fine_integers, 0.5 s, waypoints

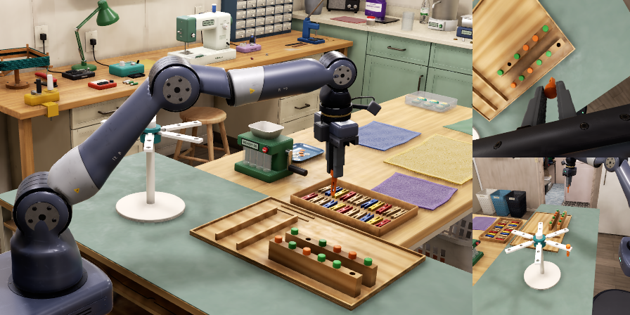R 557 -372 308, 8 -3 -100, -42 -91 0, 17. Base. Camera -689 -1161 869, 71 61 -35, 66 -75 4
55718,-37175,30790,30497,-6759,1281,1748,0,0,0

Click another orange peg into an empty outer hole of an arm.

54836,-19602,33511,31320,-2300,1098,1325,0,-14,0
